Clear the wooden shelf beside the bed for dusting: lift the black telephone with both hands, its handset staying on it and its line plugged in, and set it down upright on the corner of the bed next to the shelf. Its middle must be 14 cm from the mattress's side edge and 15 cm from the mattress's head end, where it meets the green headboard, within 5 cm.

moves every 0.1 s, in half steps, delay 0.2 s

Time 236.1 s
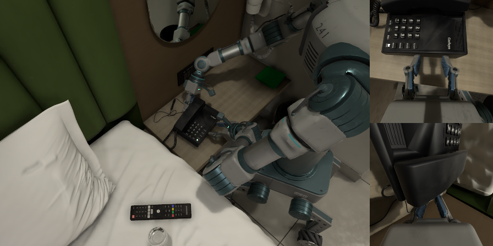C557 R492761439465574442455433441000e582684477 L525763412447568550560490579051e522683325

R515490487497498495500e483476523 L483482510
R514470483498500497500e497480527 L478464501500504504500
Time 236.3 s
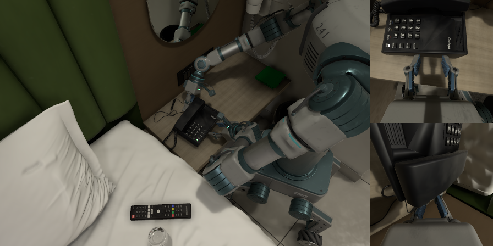C557 R492762439465574442455433441000e581683478 L525763412447568550561490579051e522683325

R512448477498502497500 L475444493500506504500
R512432473497504495500 L473430488502508503500
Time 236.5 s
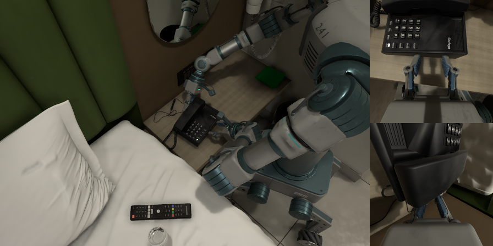C557 R492760439465574443454433442000e579680481 L525761412447568550561490579051e522683325

R510418469495506496500 L470416483502512503500
R512410468495510496500 L468406479503514505500
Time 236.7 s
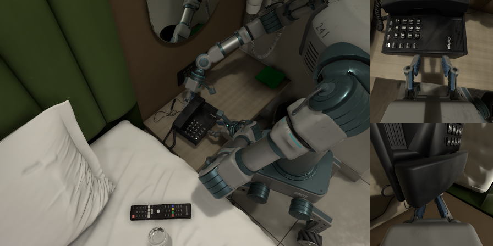C557 R492755438463574444452433443000e580678486 L524755410448569551563490577050e519679322

R511402466496514497500 L464400477503518505500e453426449
R510400465496516497500 L460400474503520505500e454414443
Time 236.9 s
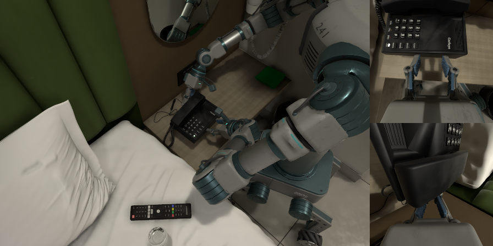C557 R491746436460574446450433445000e581675491 L522747407451569554567490573050e515674317

R506406462495518496500 L455404473504522503500
R503414460494522497500 L447410468504526503500
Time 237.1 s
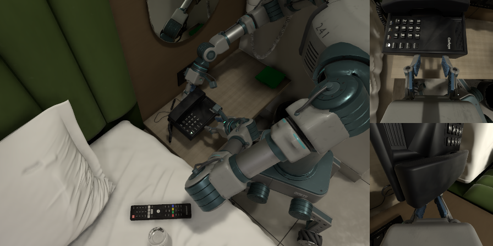C557 R491733434455574450445433450000e583670497 L519734402456569558574490567050e508662307

R493428451494522497500 L437426462503528505500
R478444441495520498500 L425444457503526505500
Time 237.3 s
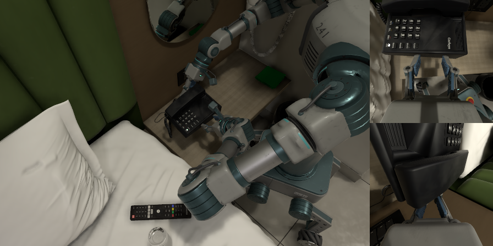C557 R490727433452575454441434454000e583669498 L516727398461569561578489562051e507657303

R466458432495518498500 L418460452505522504500
R458468425495516498500 L414470449505520504500
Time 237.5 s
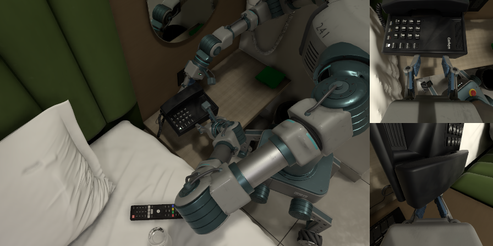C557 R487719428447574460436433462000e581670495 L508720391469569566585490551051e506641289

R456476422495514498500e446510436 L413478450503520505500
R456478422495514498500e443506431 L413482450502518503500
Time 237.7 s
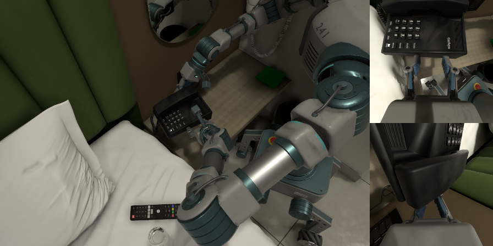C557 R483717424444575464433434466000e579671492 L502718386473568568588489546051e508636285

R452484419493512499500e446506425 L411486451502518503500
R450486418493510499500e448502419 L412490453503516505500
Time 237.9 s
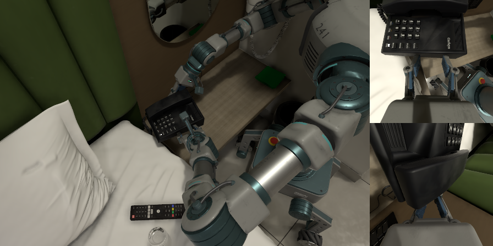C557 R477716419442575468431434471000e574673486 L493716379478568570591489539051e510630280

R450488418494508501500e449496416 L413492455503516505500
R449488416494508501500e450492411 L415494454502516503500
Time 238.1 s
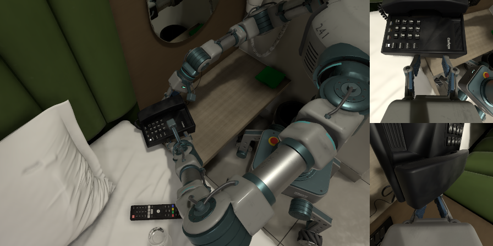C557 R469716411439575473429434477000e566674474 L482716370484568572594489532051e511623277

R450492416494510501500e452488406 L416494457500514504500e492514511
R449496416494510501500 L417502459501514506500e492532514
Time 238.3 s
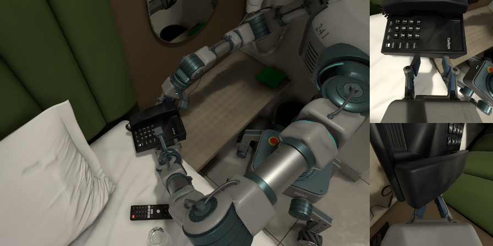C557 R463716405438575476428434481000e561673466 L473716363488567573596489526051e511621277

R454500418494508501500 L422508459502514503500e487538521
R458504425494506501500 L431512467502512503500e477538533
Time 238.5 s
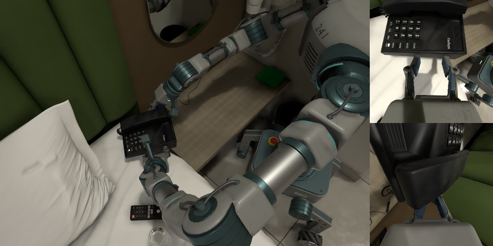C557 R458717400437575479427434484000e558672461 L466717358491568573597489522051e511622277

R467510436494504501500 L444518478502510503500e476536539
R477510446494502501500 L460522490503506505500e475538541
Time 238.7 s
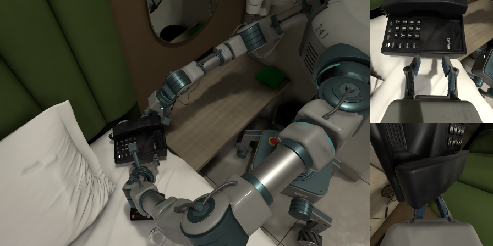C557 R452719394436575482426434488000e554670451 L458718351495568573598489516051e510625278

R487514457494500501500 L473524501502504503500e480538539
R494510464 L484520509502502503500e484536532
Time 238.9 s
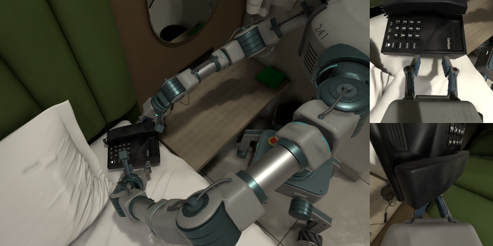C557 R447723389436575485425434491000e550666438 L452722346498568574599489513051e508630283

R501508469 L493516516
R506502474495496503500 L497510520
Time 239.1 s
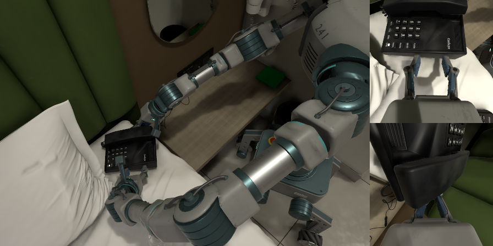C557 R446725388435575485425434492000e549664434 L450725345499568574599490511051e507632285

R507504475 L498506522503500501500
hold
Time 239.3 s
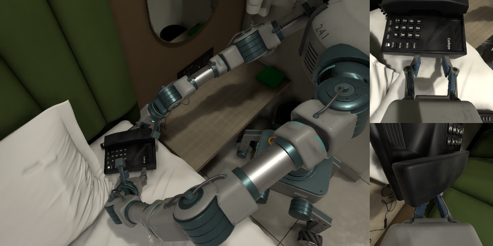C557 R446726388434574485426433492000e550664433 L449727345498568573599491511051e506634286

hold
hold
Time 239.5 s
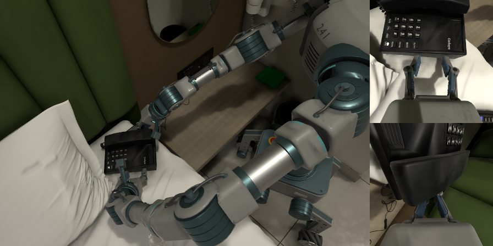C557 R446726388434574485426433492000e550664432 L450727344498568573599491511051e506634287

hold
hold
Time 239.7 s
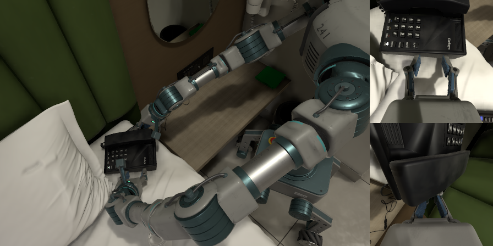C557 R446726388434574485427433492000e550664432 L450727344498568573599491511051e506635287

hold
hold
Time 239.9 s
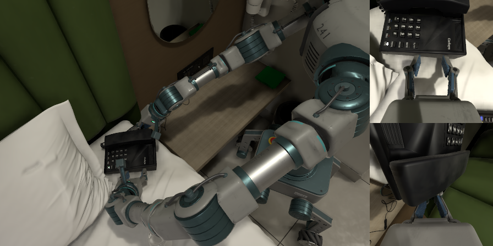C557 R446726388434574485427433492000e550664432 L450727344498568573599491511051e506635287

R504500491 L499496510503500501505
R502500503 L500494496503500501519
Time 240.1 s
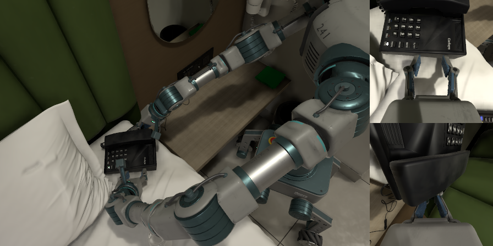C557 R446726388434574485427433492000e550664432 L450727344498568573599491511051e506635287

R503492510 L504488482502498499500
R508474518 L509478467
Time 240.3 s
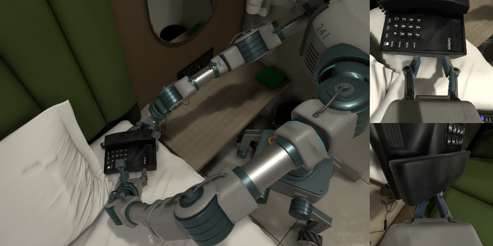C557 R446726388434574483426433492000e550664433 L449727344499567574599491510060e506635287

R520448516 L519458457
R534430511 L529440449
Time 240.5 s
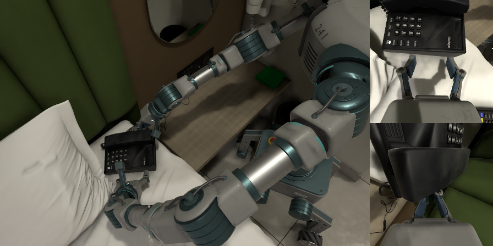C557 R446726389435574483426433492000e550665434 L449727342498567574599490511070e507635285

R548418500e511512556 L536430441
R558418493499500498500e509506545 L539432439
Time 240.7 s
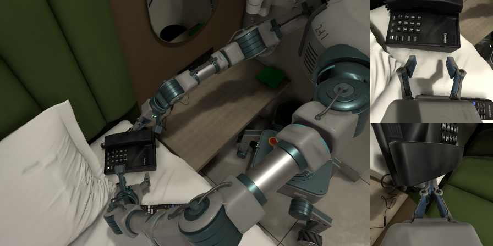C557 R448720390435574483426433492000e551667440 L451722337498567574599490511070e509632281

R555430488e507504528 L537446447
R543446487e503502514 L530460460
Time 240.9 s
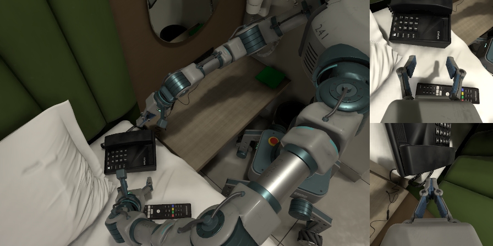C557 R453711390435574482427433492000e553669447 L455715330497567574599491512070e515627274

R525472491 L518478479
R508488498
